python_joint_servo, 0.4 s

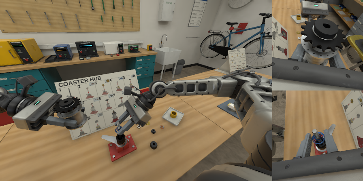R joints 79 66 -88 129 -70 43 -38, 337 -80 158, 2 76 -64, 100 -2 0, 30. L joints 74 46 -73 97 -36 70 -74, 391 43 235, -37 -85 -37, -92 40 0, 48. Torso joints 433. Base. Camera 119 -40 475, 74 -38 -56, -45 -89 0
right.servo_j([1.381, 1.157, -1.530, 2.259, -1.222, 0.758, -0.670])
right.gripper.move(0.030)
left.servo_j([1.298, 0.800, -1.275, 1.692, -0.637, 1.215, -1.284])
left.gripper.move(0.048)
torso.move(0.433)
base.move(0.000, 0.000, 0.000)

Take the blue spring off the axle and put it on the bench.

right.servo_j([1.458, 1.163, -1.457, 2.275, -1.147, 0.837, -0.607])
right.gripper.move(0.022)
left.servo_j([1.299, 0.801, -1.274, 1.693, -0.635, 1.215, -1.284])
left.gripper.move(0.038)
